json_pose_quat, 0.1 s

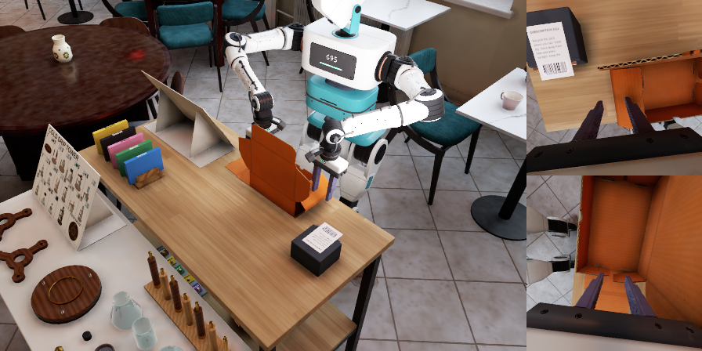R 479 -55 883, 1 1 -100, 99 -11 1, 49. L 502 233 907, 0 -5 -100, -10 -99 5, 51. Base. Camera 1512 819 1943, -59 -49 -64, -65 76 1
{"right": {"position": [0.479, -0.055, 0.883], "rotation": [0.000, -0.744, -0.669, -0.006], "gripper": 0.049}, "left": {"position": [0.502, 0.233, 0.907], "rotation": [0.026, 0.998, -0.049, 0.002], "gripper": 0.051}, "base": [0.000, 0.000, 0.000]}

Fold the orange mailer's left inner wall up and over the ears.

{"right": {"position": [0.478, -0.056, 0.872], "rotation": [0.004, -0.743, -0.670, -0.001], "gripper": 0.050}, "left": {"position": [0.498, 0.192, 0.905], "rotation": [0.001, 0.999, -0.049, 0.003], "gripper": 0.052}}
